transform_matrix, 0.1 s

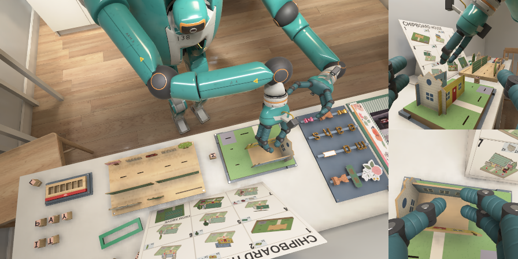R 617 18 939, 59 -16 -79, -12 -99 11, 16, tips 0 -17 145, 12 16 146, -12 16 147. L 552 200 950, 25 -95 18, -97 -26 -4, 105, tips 0 61 146, 12 -61 146, -12 -60 146. Base. Camera 651 -266 1524, -33 15 -93, 49 87 -3
right matrix: 0.801 -0.120 0.587 0.617 -0.031 -0.987 -0.159 0.018 0.598 0.109 -0.794 0.939; gripper: 0.016; thumb: 0.000 -0.017 0.145; index: 0.012 0.016 0.146; middle: -0.012 0.016 0.147
left matrix: -0.090 -0.965 0.246 0.552 0.167 -0.258 -0.952 0.200 0.982 -0.045 0.184 0.950; gripper: 0.105; thumb: 0.000 0.061 0.146; index: 0.012 -0.061 0.146; middle: -0.012 -0.060 0.146
base: 0.000 0.000 0.000

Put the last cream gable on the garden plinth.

right matrix: 0.810 0.021 0.586 0.609 0.088 -0.992 -0.086 -0.032 0.580 0.121 -0.805 0.939; gripper: 0.015; middle: -0.012 0.015 0.147
left matrix: -0.091 -0.965 0.246 0.552 0.166 -0.258 -0.952 0.200 0.982 -0.046 0.184 0.949; middle: -0.012 -0.061 0.146
